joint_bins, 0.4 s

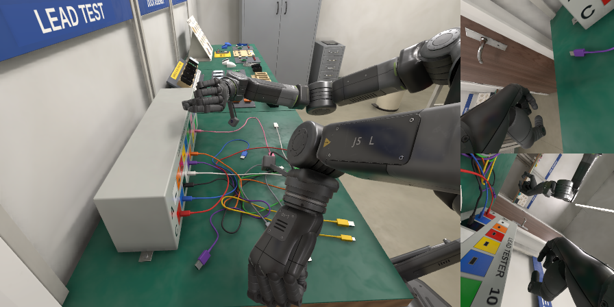R joints 51 39 -28 77 137 -49 -157, 658 -193 207, 90 44 2, -43 87 23, 10, tips 17 29 107, 17 65 108, 6 43 74, -10 40 66, -21 40 60. L joints 116 16 -125 101 77 -92 106, 489 159 55, -21 35 -91, -85 -52 0, 5, tips 18 -32 107, 18 -61 107, 6 -44 75, -10 -40 66, -21 -39 60. Torso joints 221. Base. Camera 572 330 431, -3 -83 -56, -100 5 -2

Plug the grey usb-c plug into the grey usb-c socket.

127 128 129 127 129 127 127 28 128 128 128 128 128 128 128 128 128 128 128 128 128 128 128 128 127 128 127 129 127 128 13 128 128 128 128 128 128 128 128 128 128 128 128 128 128 128 128 127 93 128
